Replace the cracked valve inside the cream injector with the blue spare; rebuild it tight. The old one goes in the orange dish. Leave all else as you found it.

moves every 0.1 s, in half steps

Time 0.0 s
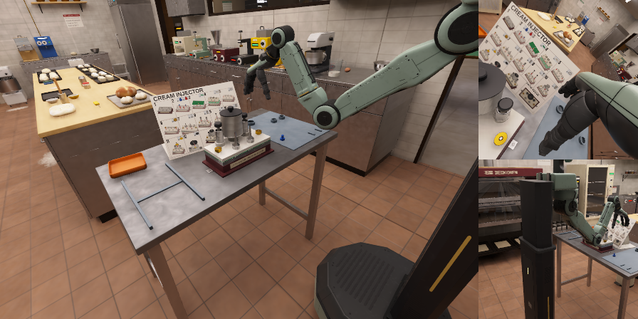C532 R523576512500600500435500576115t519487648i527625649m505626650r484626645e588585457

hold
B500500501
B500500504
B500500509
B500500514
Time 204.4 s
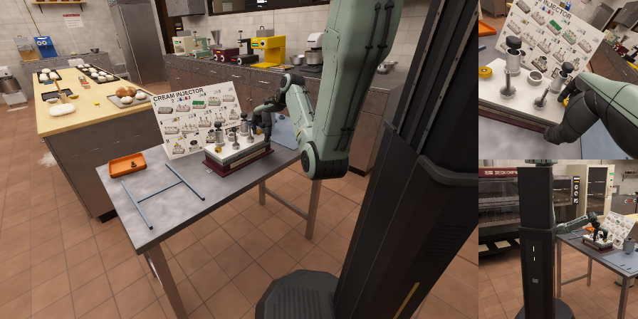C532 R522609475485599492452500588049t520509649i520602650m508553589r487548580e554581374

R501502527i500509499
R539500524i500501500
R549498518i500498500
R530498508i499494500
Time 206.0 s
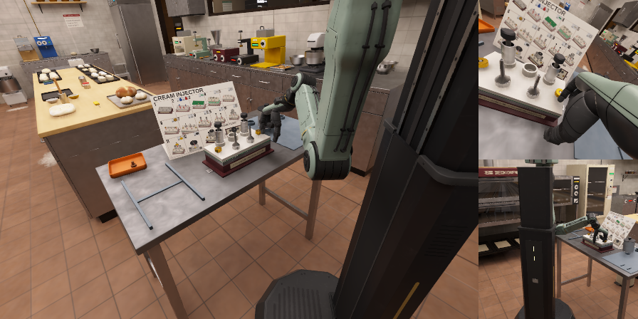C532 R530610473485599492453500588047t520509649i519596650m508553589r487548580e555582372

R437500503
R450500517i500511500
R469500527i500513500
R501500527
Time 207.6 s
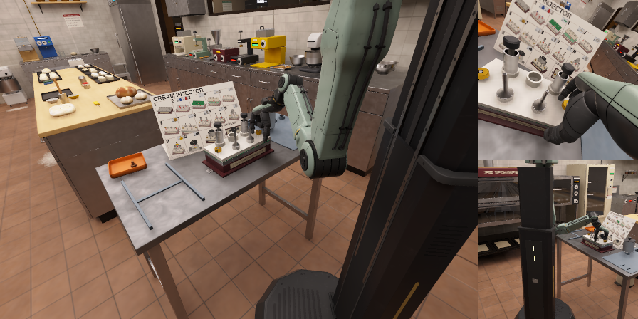C532 R521610477485599492452500588051t520509649i520605650m508553589r487548580e554581375

R539498524i500500499
R561498514i500497500
R564500499
R558500485i495487501
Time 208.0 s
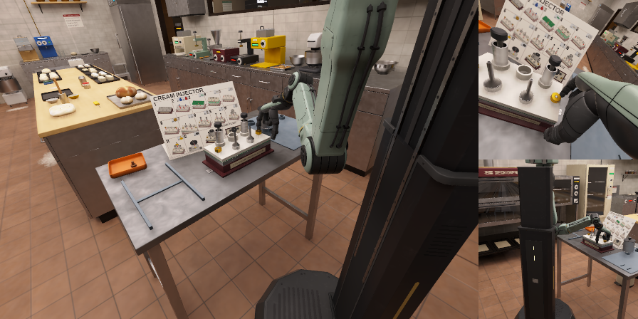C532 R532610479485599492452499588054t519509649i519611649m508553589r487548580e555581378

R539502471i498483501
R504498470i500492500
R458500475i501500500
R436502488i501503500
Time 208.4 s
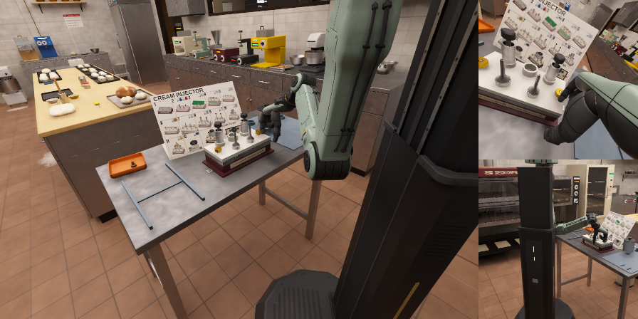C532 R530610473485599492453500588047t519509649i519596650m508553589r487548580e555582372

R438502505i500504500
R451500519i500510500
R469500527i500515500
R494502533i499511500
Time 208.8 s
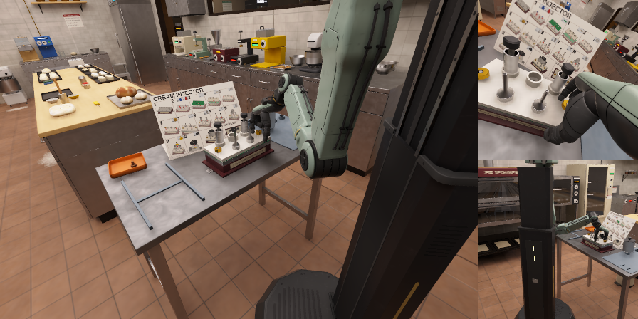C532 R521610477485599492452500588051t520509649i520605650m508553589r487548580e554581375

R516500541i500501500
R525498536i500497500
R515498519
hold
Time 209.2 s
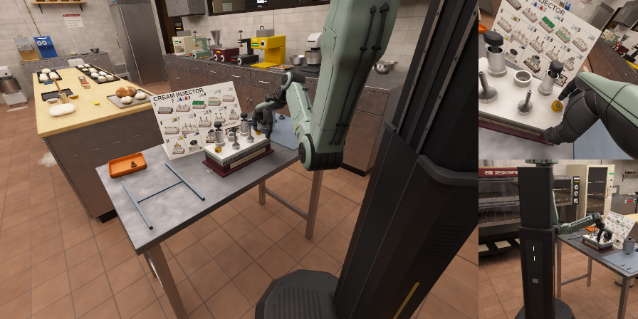C532 R525610483485598492452500588050t519509649i520604650m508553589r487548580e554580381

hold
hold
hold
R499482498502496496500
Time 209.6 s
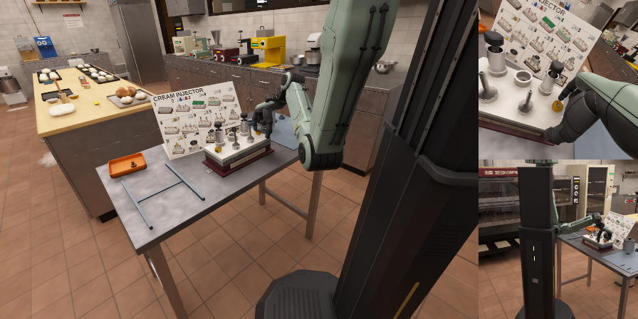C532 R525610483485599492452500588050t519509649i520604650m508553589r487548580e554580381

R497460499505492493500
R498440504506488490500
R500432512507484487500
R505430534508484486500
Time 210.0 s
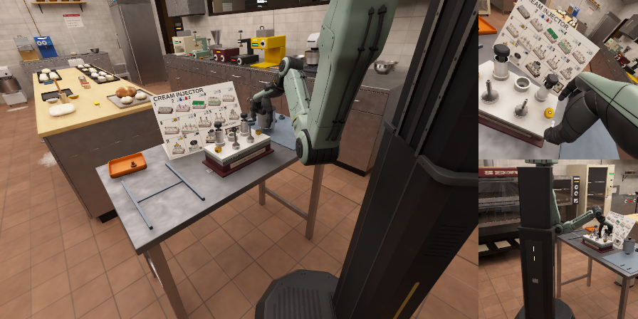C532 R525596485494600497444499583050t519509649i520604650m508553589r487548580e553579387

R511436556507486489500
R516458574505490493500
R521480587502494495500
R522494591501498497500
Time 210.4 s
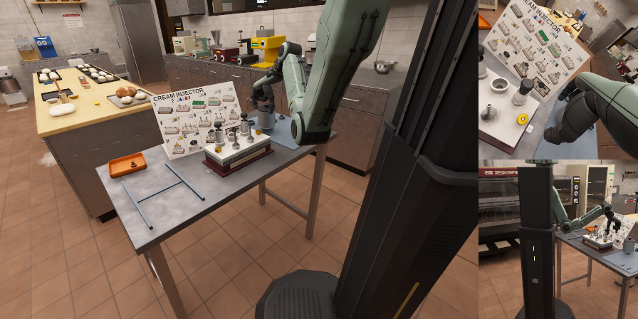C532 R529589502500600499438501579050t519509649i520604650m508553589r487548580e553573404

R523500593
R522504591
R521506589
R520506585
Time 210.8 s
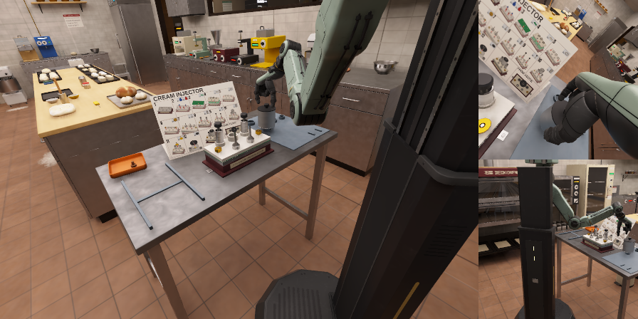C532 R534590522500600498438501579050t519509649i520604650m508553589r487548580e555564420

R519504574
R516502560
R511502544
R506502522
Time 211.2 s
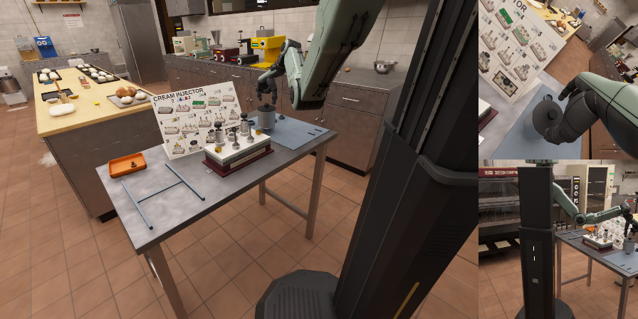C532 R537590534500600499438501579050t519509649i520604650m508553589r487548580e557556431

R501502506
R500500500
hold
hold
Rt500498500i501503501m499500505
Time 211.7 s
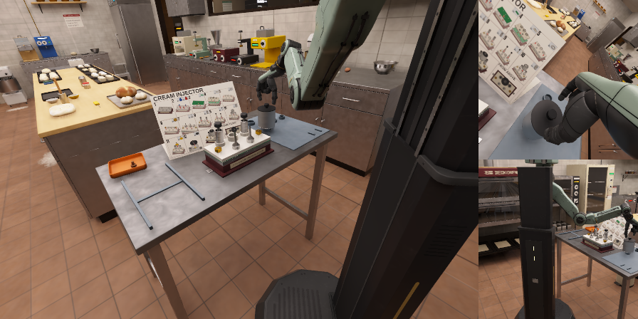C532 R537590534500600500438500579050t519509649i520604650m508553589r487548580e557556431

Rt500491501i504510502m498506527
Rt500484500i507516500m498526549
Rt500482498i509513499m501563551
Rt500487498i503510498m502565531
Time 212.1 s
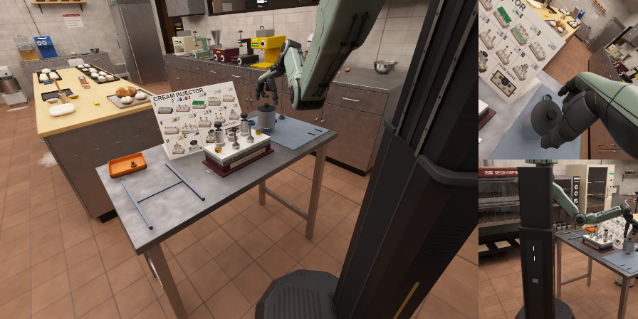C532 R537590534500600500438500579087t519494649i527619650m507580641r487548580e557556431

Ri504506499m501541509
Rm501518500
hold
Rm500504500
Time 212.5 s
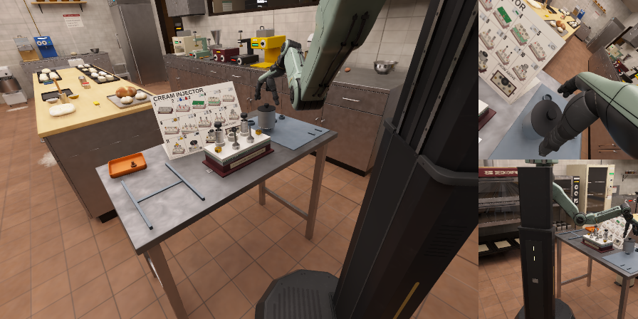C532 R537590534500600500438500579115t519487647i531625649m508625650r487548580e557556431

R500502500
R500518500
R499536498
R499548498500498500500
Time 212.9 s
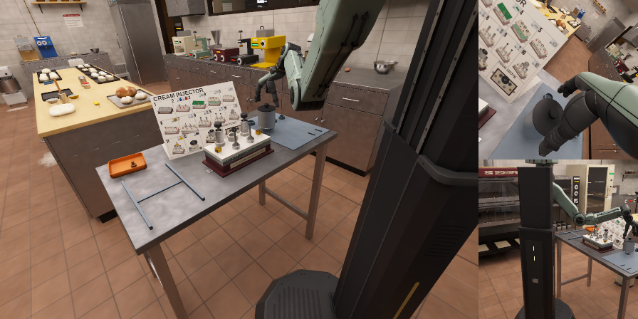C532 R537593534500600500438500579115t519487647i531625649m508626650r487548580e557556430

R500548500
R500542500
R499532498
R499522498
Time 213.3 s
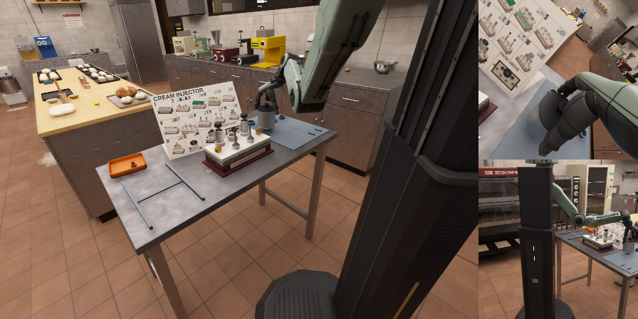C532 R537604534500600499438500578115t519487647i531625649m508626650r487548580e557558429

R502514499
R502506499
hold
hold
hold
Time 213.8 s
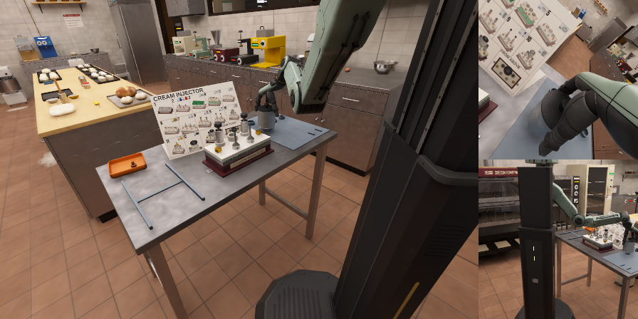C532 R537606534500600500438500578115t519487647i531625649m508626650r487548580e557558428

Rt500504501i500496501m500496500
Rt500505501i500495501m500495500
R500500500t500505501i500495500m500495500
Rt500506501i500496500m500495500
Rt500506500i500496500m500495500
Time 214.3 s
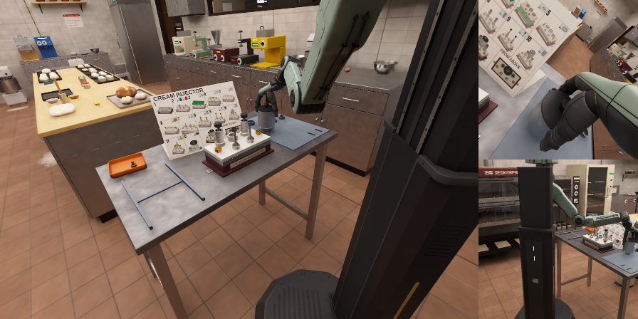C532 R537606534500600500438500578107t519493649i531618650m508620650r487548580e557558428

Ri500496500m500495500
Rt500503500i500496500m500495500
Rt500505500i500496500m500495500
Rt500505500i500496500m500495500
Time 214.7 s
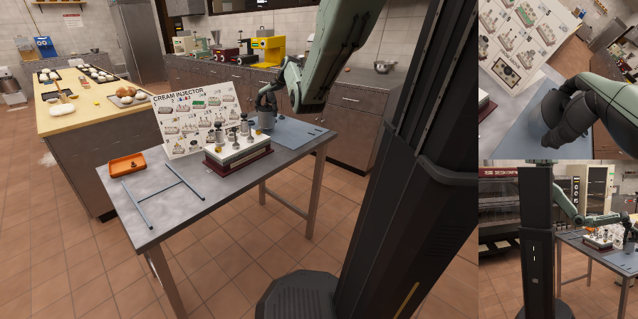C532 R537606534500600500438500578095t519499649i530613650m508613650r487548580e557558428

Rt500504500i500496500m500495500
Rt500504500i500496500m500495500
Rt500504500i500501500m500499500
Rt500505500i500499500m500498500r500500499
Rt500513501i500494501m500494500r500500497
Rt501520500i499489500m500490499r500500496
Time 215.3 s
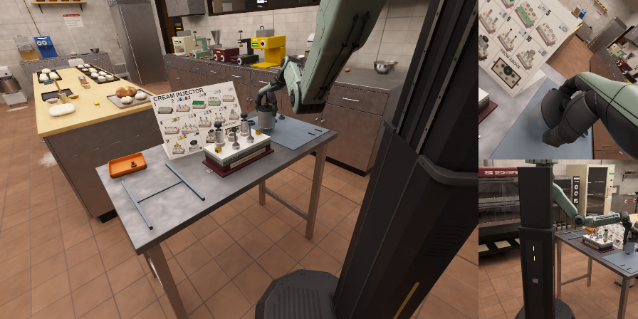C532 R537606534500600500438500578087t520504649i531610650m508610650r487548579e557558428

Rt501520500m500489499r500500496
Rt501521499i499489500m500489499r500500496
Rm500489499r500500497
R500494500r500500497
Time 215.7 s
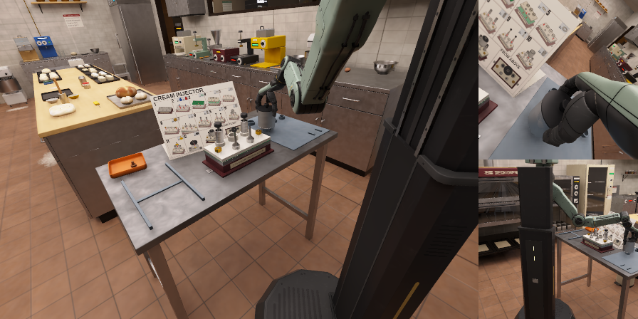C532 R537606534500600500438500578085t520505649i530609650m508609650r487548574e557558428

R500488500r500501497
R500476500
R500464500r500501497
R500454500
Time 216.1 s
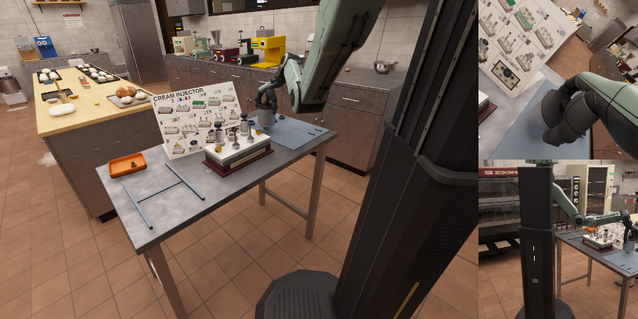C532 R537602534500600500438500578085t520505649i530609650m508609650r487549570e557558429

R499442498
R496430498r500502498
R493422495
R477424483
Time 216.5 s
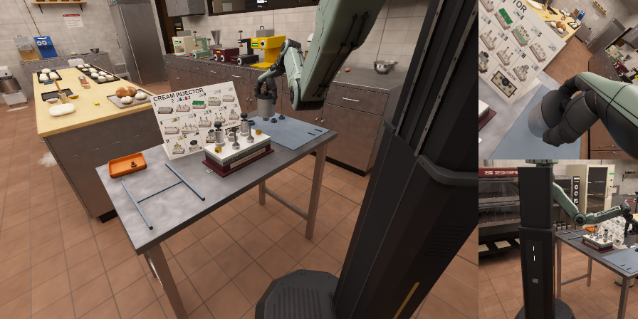C532 R537588534500600500438500578085t520505649i530609650m508609650r487551568e557556431

R451436466
R431458452
R420482444
R415494443
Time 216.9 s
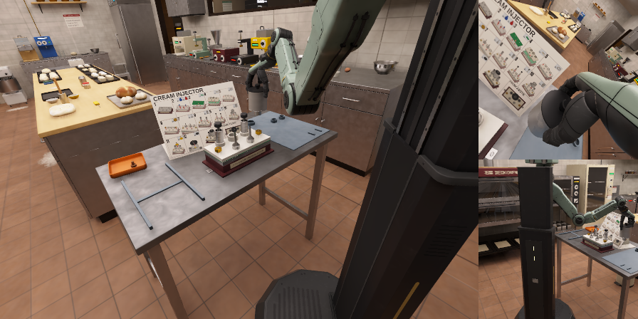C532 R523578525500600500438500578085t520505649i530609650m508609650r487551567e551559427

R415498443
R417498443
R417498443
R417498443
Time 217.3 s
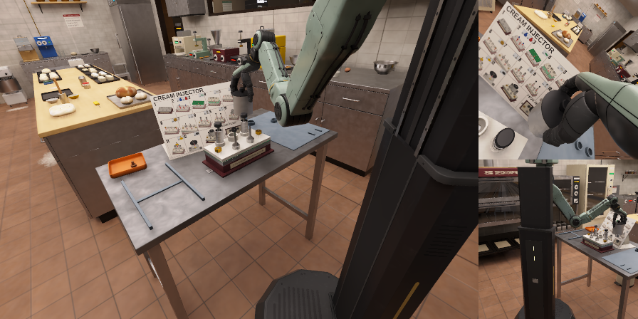C532 R504578512500600500438500578085t520505649i530609650m508609650r487551567e542564419

R416498442
R420498440
R425496437
R451498429
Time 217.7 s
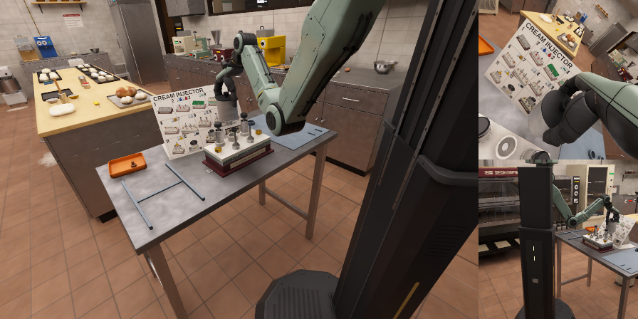C532 R486578499500600500438500578085t520505649i530609650m508609650r487551567e535568411

R487498425
R517500428
R532500443
R534500458
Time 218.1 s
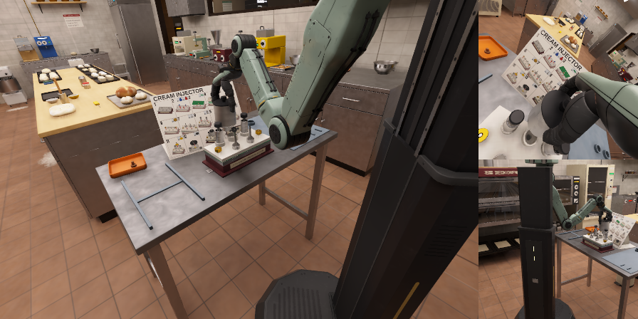C532 R486579486500600501438499578085t520505649i530609650m508609650r487551567e538573401

R528500468
R521500477
R515498482
R510498490
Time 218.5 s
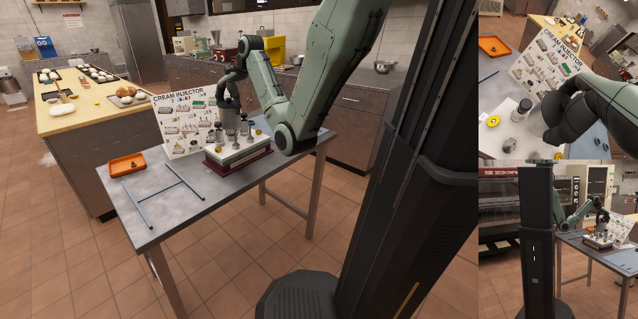C532 R492579479500600500438500578085t520505649i530609650m508609650r487551567e541575396

hold
Rt499521500
hold
hold
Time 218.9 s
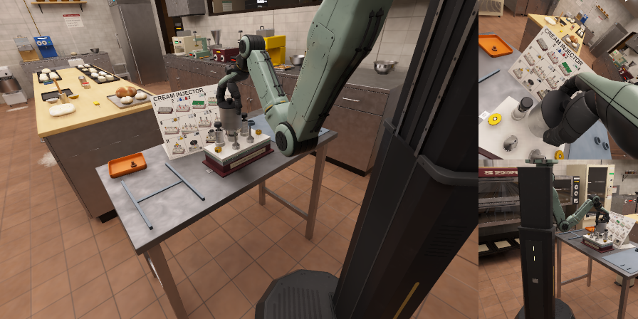C532 R492579478500600500438500578085t519505649i530609650m508609650r487551567e541576396

R501498497
R501500497
R501504497
R501508497
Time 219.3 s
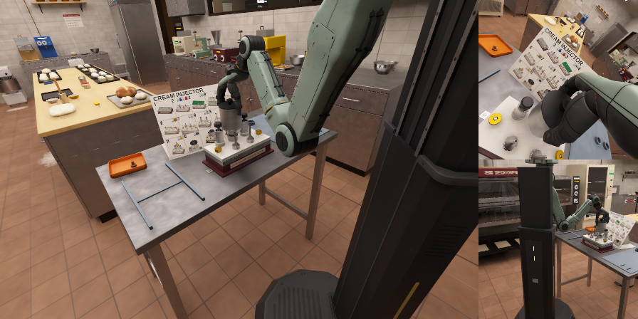C532 R492580478500600500438500578085t518505649i530609650m508609650r487551567e541576395

R501512497502500499500t502521499
R502514499
R502516499
R500516500
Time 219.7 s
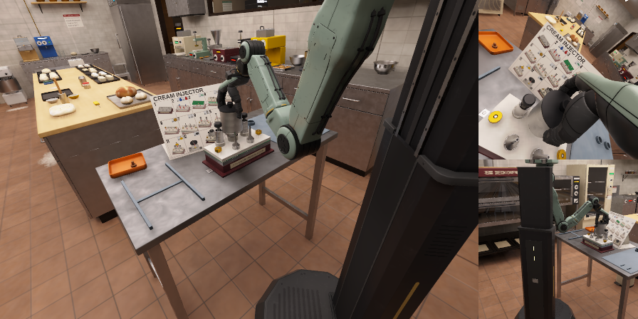C532 R493583478500600500438500578085t519505649i530609650m508609650r487551567e542577393

R499516498
R499514498
R502512499
R502508499
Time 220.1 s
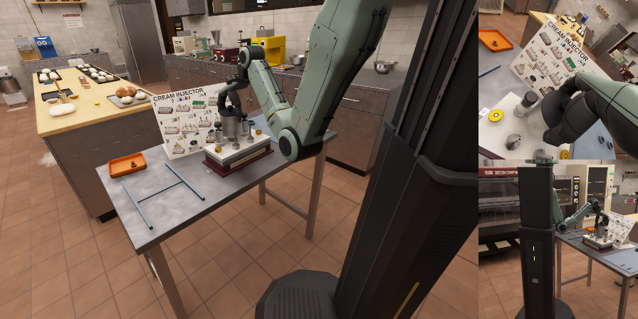C532 R493587478500600500438500578085t519505649i530609650m508609650r487551567e543577391

R500504500
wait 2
R500504500t500514500i500493500m500492499
Rt500504500i500498500m500498500
Rt500500501i500501500m500501500
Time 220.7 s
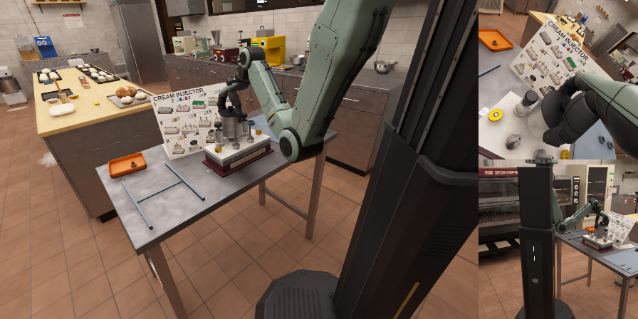C532 R493588478500600501438500578086t519504648i531609650m508609650r487551567e543577391

Rt500499500
Ri500501500m500501500
Ri500501500m500501500
Rt500497500i500504500m500504500
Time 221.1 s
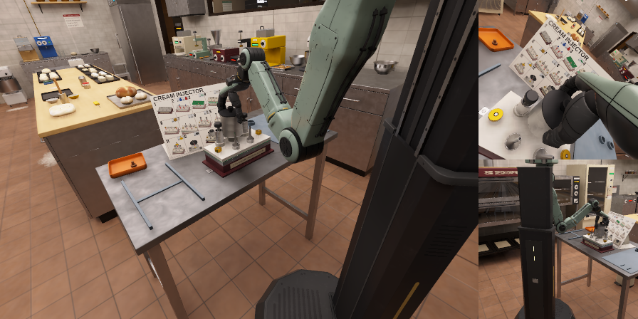C532 R493588478500600501438500578089t519503648i531611650m508611650r487551567e543577390

Rt500492500i500507500m500507500r500499504
Rt500489500i500509500m500509500r500499506
Rt500490500i500510500m500510500r500499506
Rt500492499i500507499m500509500r500499507
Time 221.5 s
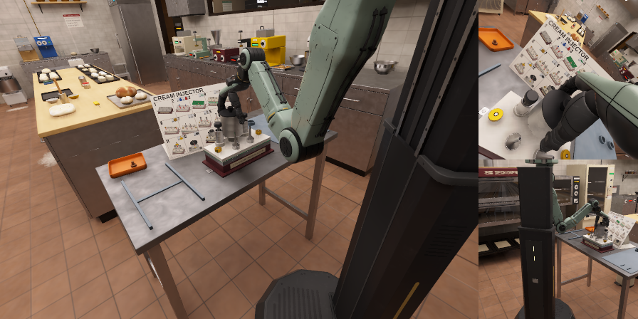C532 R493588478500600501438500578114t519490648i531623650m508622650r487550574e543577390

Rr500499506
Rm500502500r500499505
Ri500501500
R500496500
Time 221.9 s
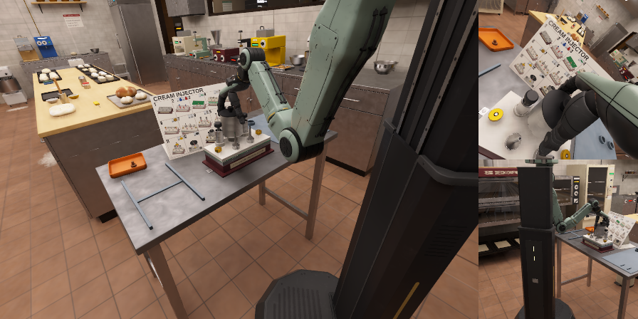C532 R493588478500600501438500578115t519487647i531626649m508626650r487549580e543577390

R500484500
R500470500
R499458498
R499450494501500502500
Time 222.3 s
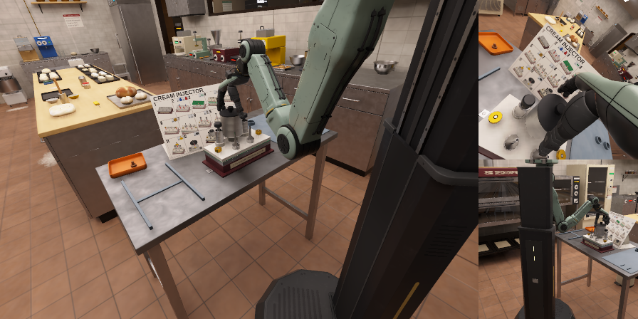C532 R493581478500600501438499578115t519487647i531625649m508626650r487549580e542576393

R497452479505498504500
R494462462508496507500
R494478457509496508500
R494492462507498508500
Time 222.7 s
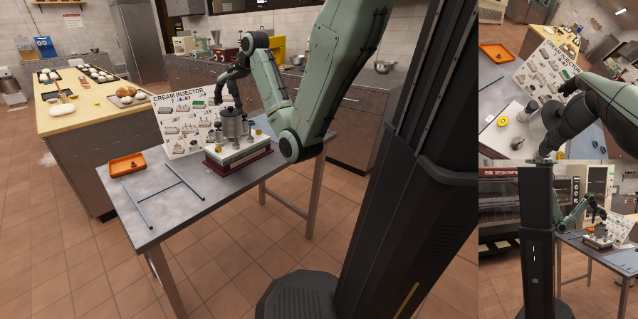C532 R491574470495600507436491577115t519487647i531625649m508626650r487549580e543578390

R497500479503498505500
hold
R499500503500500500500
hold
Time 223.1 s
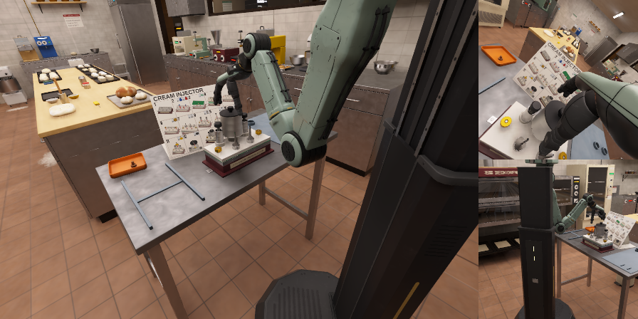C532 R491574469493599508436489576115t519487647i531625649m508626650r487549580e544579387

R499500498
hold
hold
R504492500
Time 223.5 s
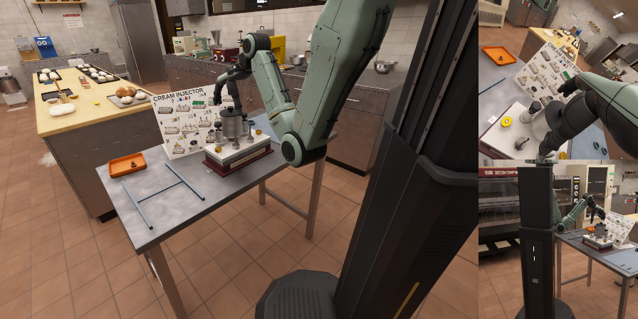C532 R491574469493599508436489576115t519487647i531625649m508626650r487549580e544579387

R512480498
R522468494500502500500
R528458493
R532450491500502500500
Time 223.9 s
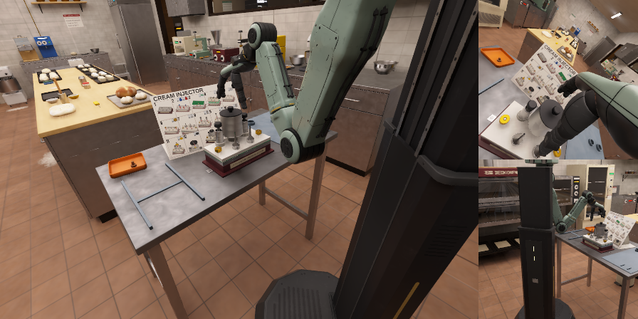C532 R496566467493599509437489577115t519487647i531625649m508626650r487549580e544578390

R532450491499504498500
R527456494
R520466495
R514478497
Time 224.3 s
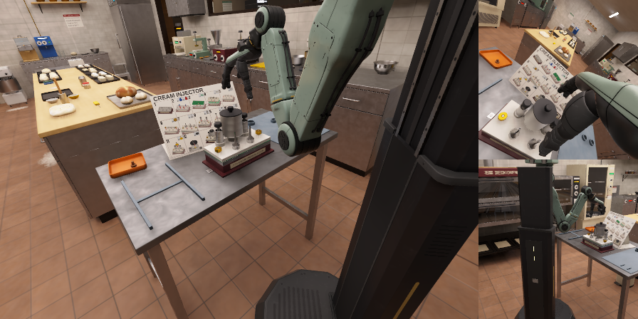C532 R501558466494599509438489578115t519487647i531625649m508626650r487549580e543576396

R506490499498502501500
hold
R500500500
hold
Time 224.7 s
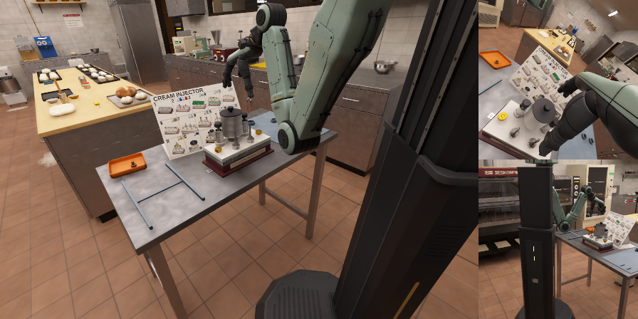C532 R502556466493599508439489578115t519487647i531625649m508626650r487549580e543575397

hold
hold
hold
hold
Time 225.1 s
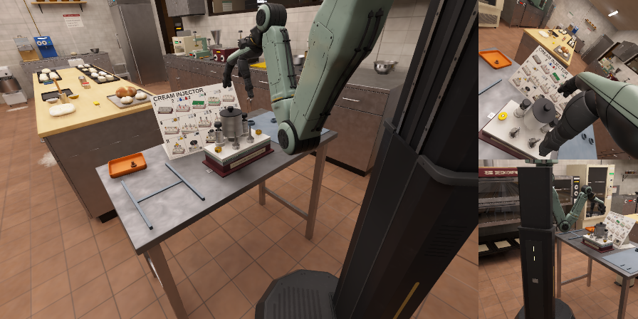C532 R502557466493599508439489578115t519487647i531625649m508626650r487549580e543575397

hold
hold
hold
hold
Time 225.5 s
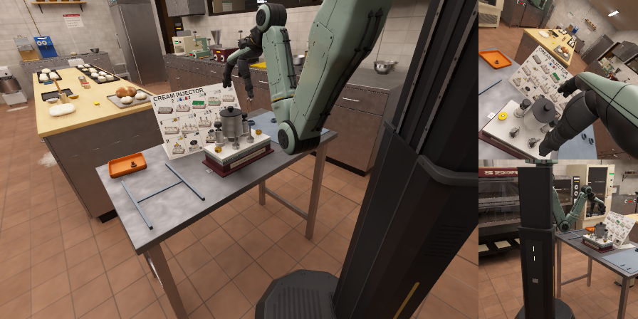C532 R502557466493599508439489578115t519487647i531625649m508626650r487549580e543575397

done
